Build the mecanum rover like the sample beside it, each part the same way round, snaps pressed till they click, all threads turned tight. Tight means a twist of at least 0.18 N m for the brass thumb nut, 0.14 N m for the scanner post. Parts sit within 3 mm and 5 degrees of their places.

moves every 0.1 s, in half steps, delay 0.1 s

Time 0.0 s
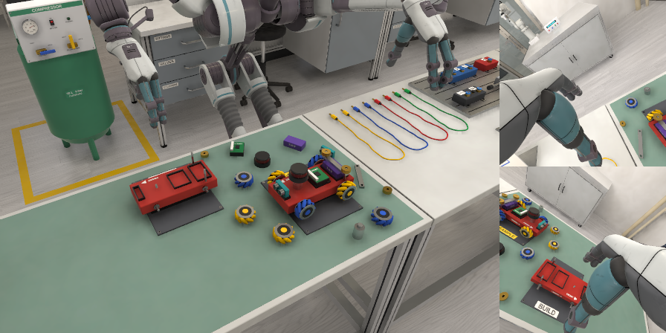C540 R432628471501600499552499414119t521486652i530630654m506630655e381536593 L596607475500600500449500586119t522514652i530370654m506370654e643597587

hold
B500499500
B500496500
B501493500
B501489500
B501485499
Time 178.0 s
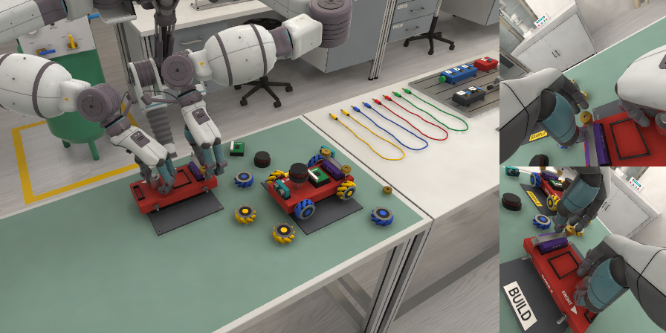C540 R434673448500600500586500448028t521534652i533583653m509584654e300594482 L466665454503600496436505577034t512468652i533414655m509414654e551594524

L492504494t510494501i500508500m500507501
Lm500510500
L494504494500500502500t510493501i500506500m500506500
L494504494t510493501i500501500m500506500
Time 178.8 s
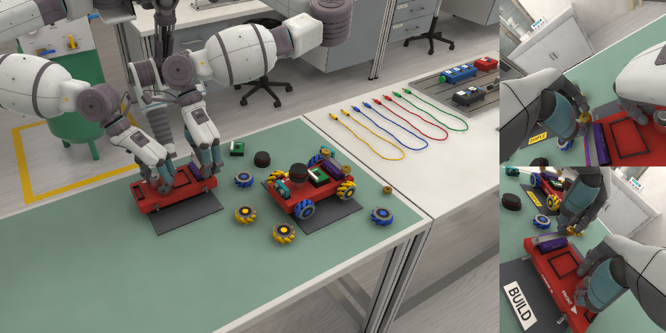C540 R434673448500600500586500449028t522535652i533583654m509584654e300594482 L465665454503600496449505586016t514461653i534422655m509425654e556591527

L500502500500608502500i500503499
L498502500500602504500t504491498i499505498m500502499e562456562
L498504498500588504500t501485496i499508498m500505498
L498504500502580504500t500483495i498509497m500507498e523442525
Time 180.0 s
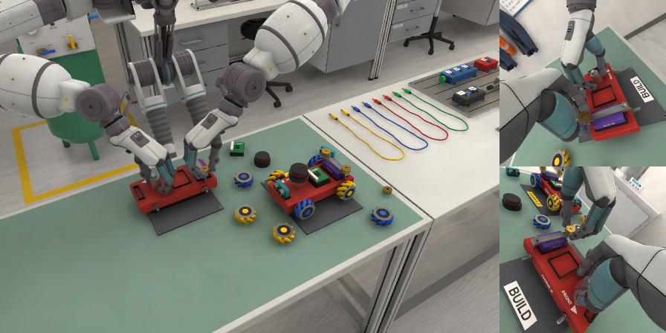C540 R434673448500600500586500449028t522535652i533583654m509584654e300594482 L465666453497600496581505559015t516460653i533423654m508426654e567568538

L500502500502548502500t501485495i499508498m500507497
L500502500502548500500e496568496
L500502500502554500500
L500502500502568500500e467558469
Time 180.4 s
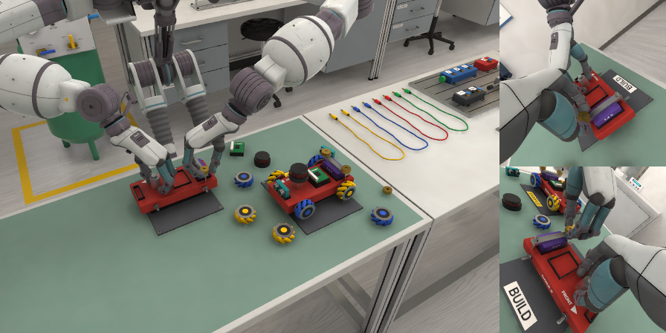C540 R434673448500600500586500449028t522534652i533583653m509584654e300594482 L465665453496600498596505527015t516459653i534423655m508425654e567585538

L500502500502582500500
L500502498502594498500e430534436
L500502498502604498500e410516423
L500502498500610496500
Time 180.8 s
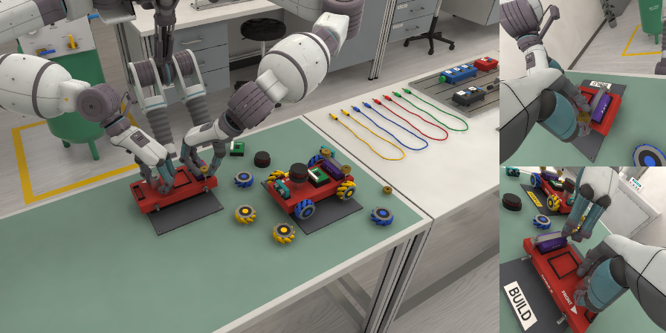C540 R434673448500600500586500449028t521534652i533583653m509584654e300594482 L465666453494600501594506465015t514459652i534424655m508425654e554594526

L500502498500610496500e394492423
L500502498500610496500
L502502498500608494500e402476441
L502500498500574494500
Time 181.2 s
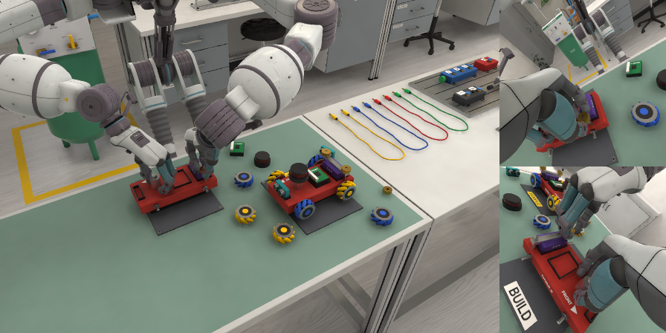C540 R434673448500600500586500449028t522534652i533583653m509584654e300594482 L465666454495600504539505408014t514460652i534425654m508426654e533592512

L502500498500530494500
hold
hold
Lt502487497i499504499m500505498
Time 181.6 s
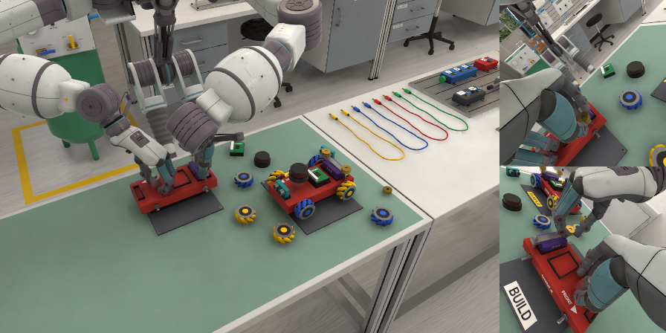C540 R434673448500600500586500449028t522534652i533583654m509584654e300594482 L465666454498600505517505402015t514461652i534425654m509426654e529591510

L504502498t501494499i500502500m500502499
L504504498t501500500i500499500m500499500
Lt500501500
L504506496i500499500m500499500
L504500496t501500500i500499500m500499500
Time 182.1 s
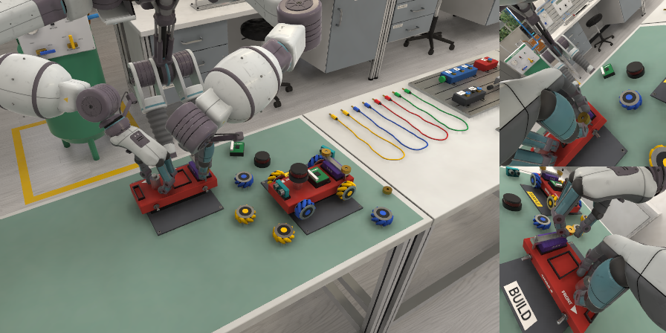C540 R434673448500600500586500449028t522535652i533583654m509584654e300594482 L465666454498600505517505402018t514463653i534424654m508425654e529591510

L504466496t501501500i500497500m500497500
L510430496500496498500t502505500i500494500m500492500e516456505
L540422497500476498500t505509500i500491500m500489500e547452522
L576442500500454500500t505510500i500489500m500488500e581470543
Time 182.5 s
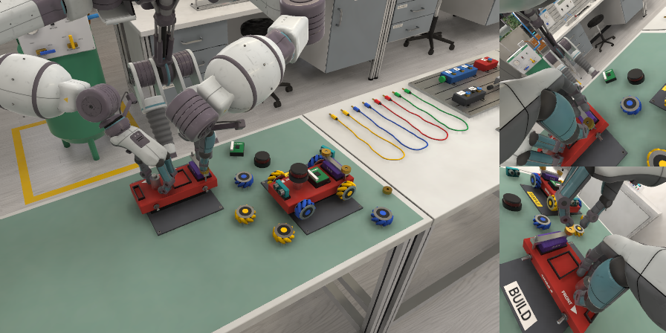C540 R434673448501600500586500449028t522535652i533583654m509584654e300594482 L468654454499600504524504403029t516467653i534418655m508418654e534584512

L608470499500436502500t505511500i500488500m500489500e606490563
L624488498502426502500t503511500i500488500m500489500e614498580
L628502500502422500500t502510500i500490500m501490500e611506588
L626502500500422500500e607504597
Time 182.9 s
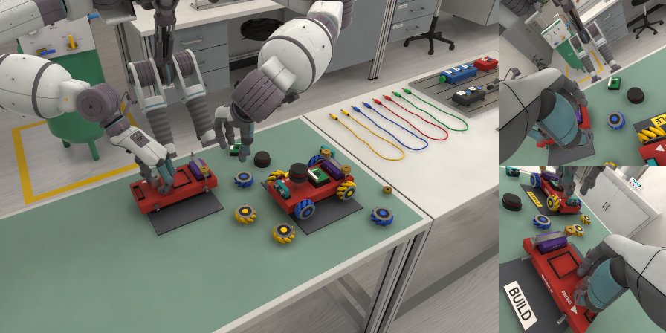C540 R434673448500600500586500449028t522534652i533583653m509583654e300594482 L493649454497600503569504428056t521480653i534404655m509404654e557583527

L624502500500422502500e599504601
L626502500500422502500e589500603
L626504500500422500500e579500601
L624504500500422500500e573498606
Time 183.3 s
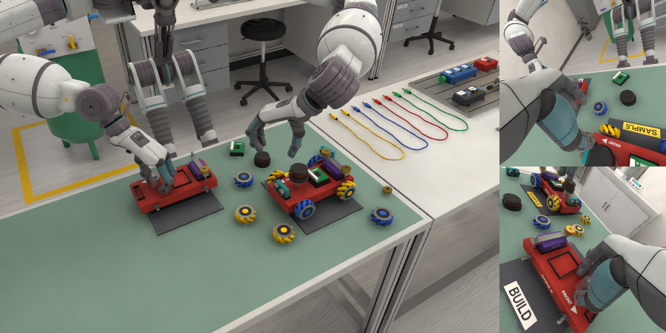C540 R434673448500600500586500449028t522534652i533583654m509584654e300594482 L519649454496600501597504478062t521483653i534401655m509400654e576583549

L622504502500422502500e565496604
L624502500498422500500e557492604
L624502498498422500500e547488598
L624504500500424500500e539488593
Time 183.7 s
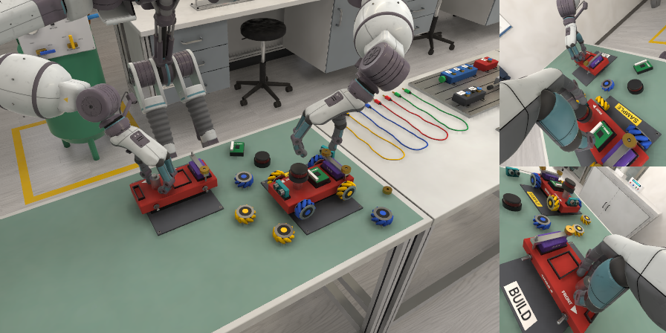C540 R434673448500600500586500449028t522534652i533583654m509584654e300594482 L546649454495600499593505535062t521483653i534401655m509400654e588581570

L624506500500424500500e531484585
L620512500500424498500e526482577
L616528498498426498500e520488565
L608554499498432498500e513494546
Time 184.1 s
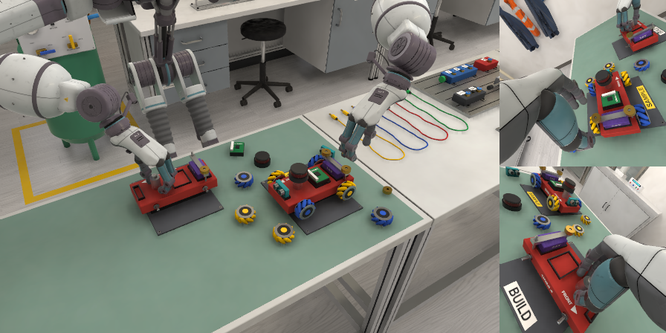C540 R434673448500600500586500449028t522535652i533583654m509584654e300594482 L572652455496600497560505580062t521483653i534401655m509400654e594578585

L596576497498440498500
L580590497498450498500
L562598500500460498500e500514500
L546580497500470496500e498508492
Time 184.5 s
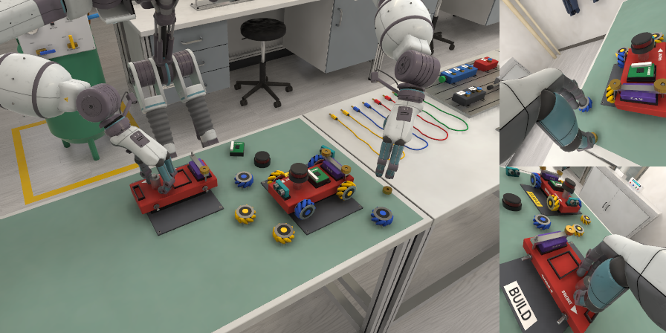C540 R434673448500600500586500449028t522534652i533583654m509584654e300594482 L590669455497600496525505597062t521483653i534401655m509400654e594580589

L524546495500484496500
hold
L500502496
L500504498500500498500
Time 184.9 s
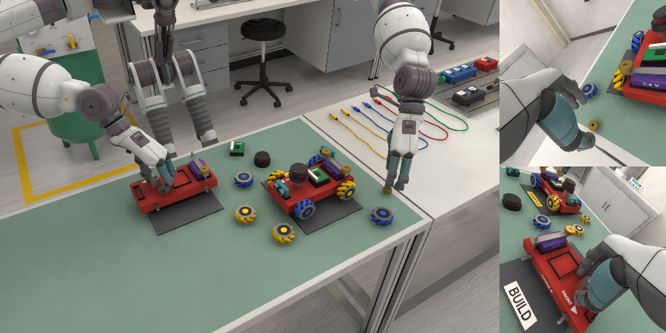C540 R434673448500600500586500449028t522534652i533583654m509584654e300594482 L593674455499600495518505598062t521483653i534401655m509400654e594581588

hold
hold
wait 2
L498502496
hold
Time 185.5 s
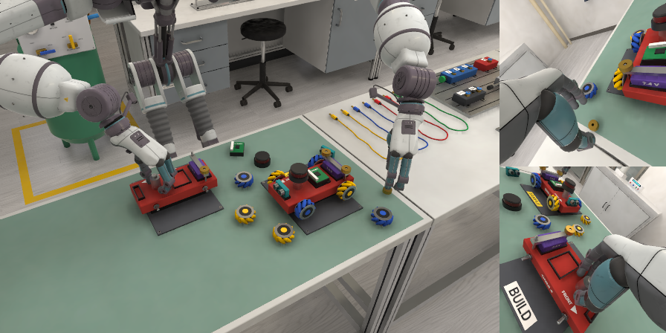C540 R434673448500600500586500449028t522534652i533583654m509584654e300594482 L593675455499600495518505598062t521483653i534401655m509400654e594581588

L498502498
hold
hold
hold
L502520496t500495500i500503500m500503500
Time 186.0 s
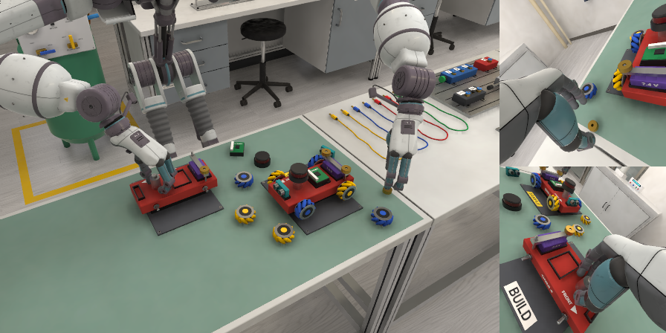C540 R434673448500600500586500449028t522534652i533583654m509584654e300594482 L593675455499600495518505598062t521483653i534401655m509400654e594581588

L502540496t500494500i500505500m500505500
L500550496i500505500
L500548496t500496500i500505500m500505500e496522488
L500538496t500497500i500505500m500504500e496516490
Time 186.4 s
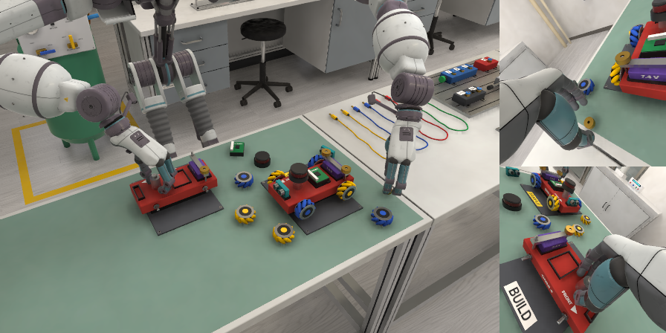C540 R434673448500600500586500449028t522534652i533583654m509584654e300594482 L593682454499600495518505598052t521478653i534406655m509405654e593586586

L500528498t500497500i500505500m500504500e498512494
L500514496t500497500i500505500m500504500
L500508498t500497500i500505500m500504500
Lt500496500i500505500m500504500
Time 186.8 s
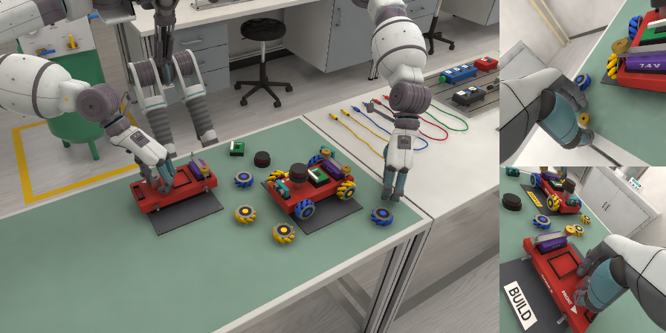C540 R434673448500600500586500449028t522535652i533583654m509584654e300594482 L593686454499600495518505598044t521476653i534412655m509410654e593587585

Lt500496500i500505500m500504500
Lt500495500i500505500m500504500
Li500505500m500504500
Lt500494500i500505500m500504500
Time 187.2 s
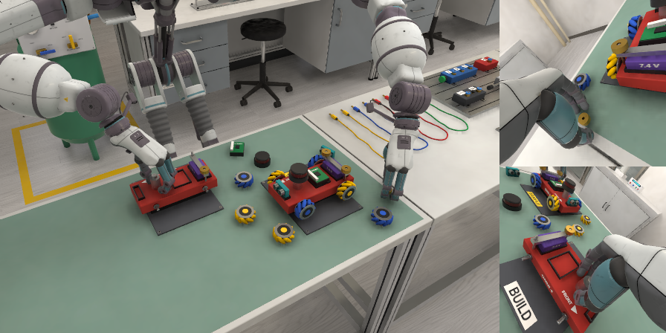C540 R434673448500600500586500449028t522535652i533583654m509584654e300594482 L593686455499600496518504598038t521475653i534418655m509415654e593587585

Lt500494500i500505500m500504500
Lt500493500i500505500m500504500
Lt500492499i500505500m500504500
Lt500491499i500505500m500504500
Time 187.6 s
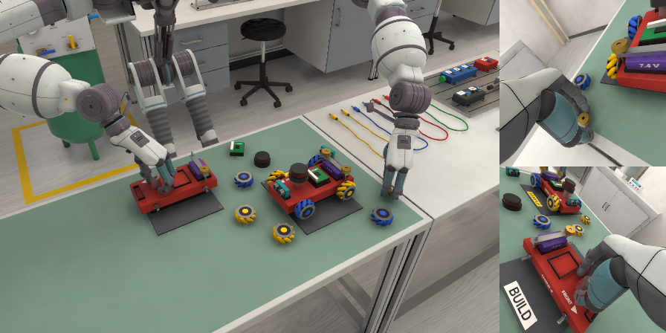C540 R434673448500600500586500449028t522535652i533583654m509584654e300594482 L593686455499600496518504598032t521474654i534424655m509420654e593587585

Lt500491499i500505500m500504500
Li500506500m500504501
Lt500492500i500506500m500504501
Lt500492500i500506500m500505500
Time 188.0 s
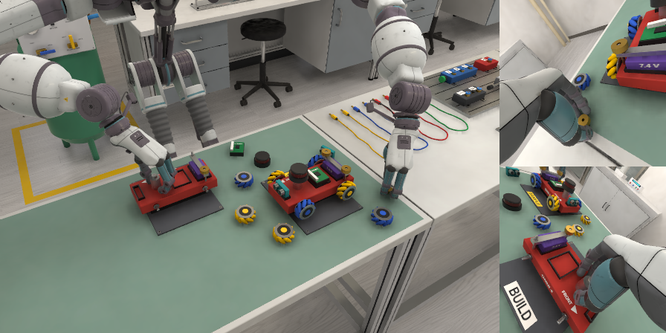C540 R434673448500600500586500449028t522535652i533583654m509584654e300594482 L593686455499600496518504598022t521470654i534430655m509425655e593587585

Lt500491499m500506499
R498516498 L500504496t500495499i499501499m500506499
R498490498 L500474496t500490498i499503499m500502499
R498460498500498500500 L496434498t501484497i498506498m499504498e505460518
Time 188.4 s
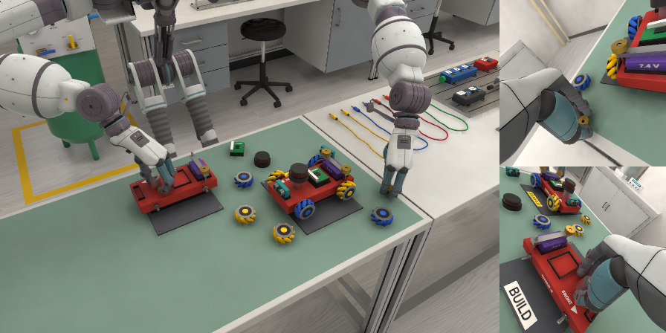C540 R433673448500600501586500449029t522534652i533584654m509584654e300594482 L593686454499600496518504598018t521469654i534432655m510428655e593586585

R498426500498486500500t500496501i500502501m500503501 L480398501498498500500t502479495i498510497m499507496e507436522
R496420504500472500500 L460386507500494500500t502479495i498511496m499509496e505424522
R496464504500458500500 L440396512502492502500e501420520
R500512500500450500500 L426402508500490500500m499509496e498418516
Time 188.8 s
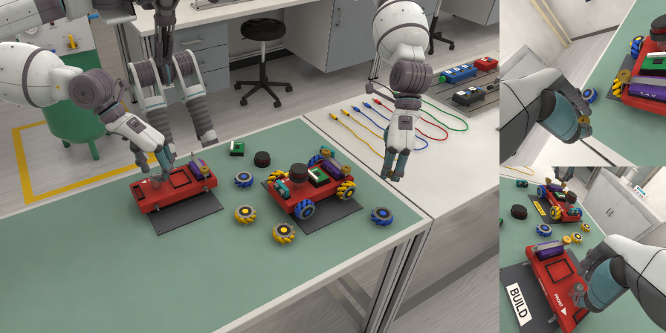C540 R433659448500600500592500461036t522530653i533586655m509587655e298589484 L587665455500600495515505599015t521466654i534433655m509427655e594571590

R502554498502464500500 L408428509502490500500e494426508
R500566498 L394448513502488500500e492440502
R500542500 L384464512502486502500e490454492
R500514502500500500500 L377482516502484502500
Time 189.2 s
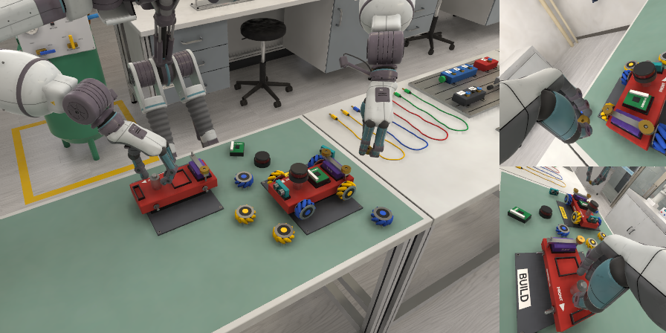C540 R433669448500600500598500481037t521529653i533586655m509587655e300593482 L567650457501600495507505600015t521466654i535434655m509427655e593557591

L377494518500484500500
L377498516500484500500
R500502500 L375504514502484502500e489504456
L375502514502484502500e484502443
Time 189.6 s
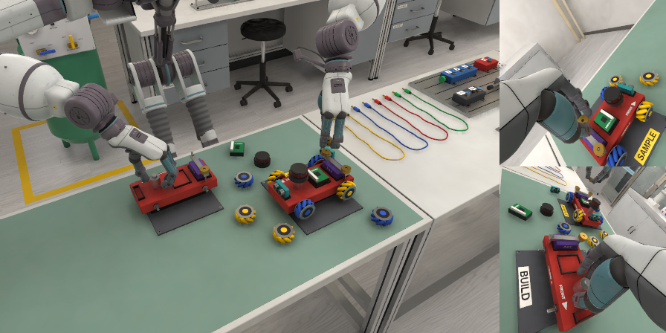C540 R433670448500600500598500481037t521529653i533586655m509587655e300593482 L540648461501600495494505600015t521466654i535434655m509427655e591557584

L375500514500484500500e478500433
L375502516500486500500e472502423
L375502516500486500500e467500417
L375500516502484502500e459504411
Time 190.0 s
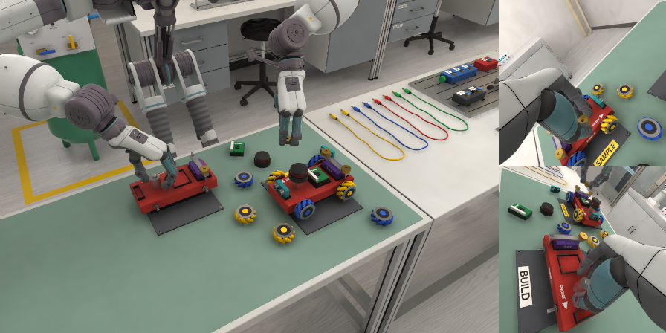C540 R433670448500600500598500481037t521529653i533586655m509587655e300593482 L513648465501600495483505598014t521466654i535434655m509427655e585557569

L375500514502484500500e451504402
L375502514500484500500e439502396
L375508516500486500500e429504394
L377508514500486500500e415504391
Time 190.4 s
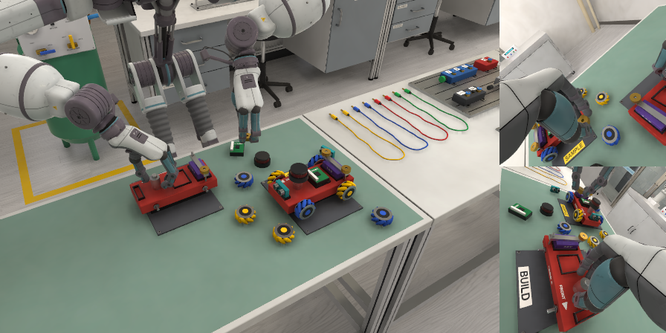C540 R433670448500600500598500481037t521529653i533586655m509587655e300592482 L487649468501600495471505596014t521466654i535434655m509427655e573558547

L379518516502484500500e409520391
L383530516502486500500e405532397
L404542511502488500500e417536415
L432546508500492500500
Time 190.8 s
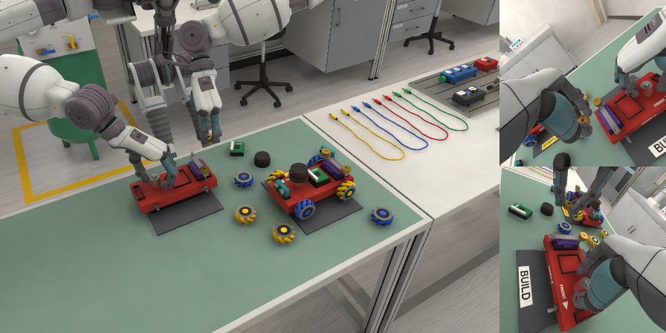C540 R433670448500600500598500481037t521529653i533586655m509587655e300593482 L461653471501600496461504592014t521466654i535434655m509427655e554563526

L466532507
L490512504
L500500500500500500500
hold
